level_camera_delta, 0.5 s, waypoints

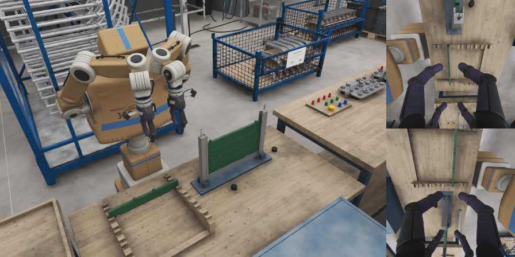R -201 651 893, 0 100 0, -53 0 85, 30, tips 0 -23 146, 0 23 146. L -90 651 963, 0 100 0, 53 0 -85, 30, tips 0 24 146, 0 -23 147. Base. Camera 1779, -3 57 82, 100 5 0

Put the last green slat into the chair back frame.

R499500500500500500501t500499500i500500500 L500500500500500500500t500500500i500499500 B496395499
